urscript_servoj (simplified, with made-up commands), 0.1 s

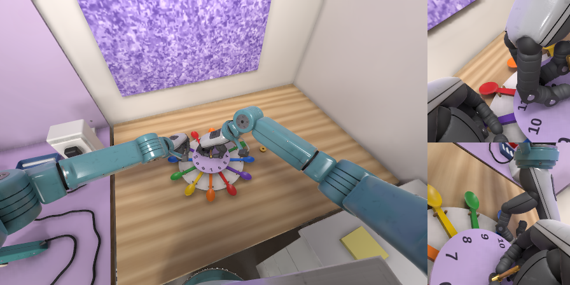R joints 46 20 -48 77 63 -63 -37, 514 -61 25, 1 1 -100, 34 94 2, 4, tips 18 33 106, 19 59 107, 7 44 72. L joints 64 22 -90 78 32 -39 67, 552 23 5, 0 -24 -97, -96 27 -6, 0, tips 18 -38 106, 18 -57 108, 7 -44 74. Torso joints 329. Base. Head -9 51. Camera 132 -12 579, 62 -10 -77, -15 -99 0
right: servoj([0.8086, 0.3427, -0.8334, 1.3486, 1.0929, -1.1021, -0.6498])
right: rq_move(245)
right: set_thumb([0.018, 0.033, 0.106])
right: set_index([0.019, 0.059, 0.107])
right: set_middle([0.007, 0.044, 0.072])
left: servoj([1.1257, 0.3872, -1.5624, 1.3693, 0.5558, -0.6796, 1.1660])
left: rq_move(255)
left: set_thumb([0.018, -0.038, 0.106])
left: set_index([0.018, -0.057, 0.108])
left: set_middle([0.007, -0.044, 0.074])
set_torso([0.329])
set_base([0.000, 0.000, 0.0000])
set_head([-0.1555, 0.8895])

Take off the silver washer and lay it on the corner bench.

right: servoj([0.8141, 0.3384, -0.8339, 1.3368, 1.0957, -1.1055, -0.6542])
right: rq_move(255)
right: set_thumb([0.019, 0.038, 0.104])
right: set_index([0.019, 0.053, 0.105])
right: set_middle([0.007, 0.044, 0.069])
left: servoj([1.0957, 0.3741, -1.5712, 1.3250, 0.5267, -0.6505, 1.1701])
left: rq_move(237)
left: set_thumb([0.014, -0.030, 0.111])
left: set_index([0.017, -0.060, 0.109])
left: set_middle([0.006, -0.044, 0.074])
set_torso([0.327])
set_base([0.000, 0.000, 0.0006])
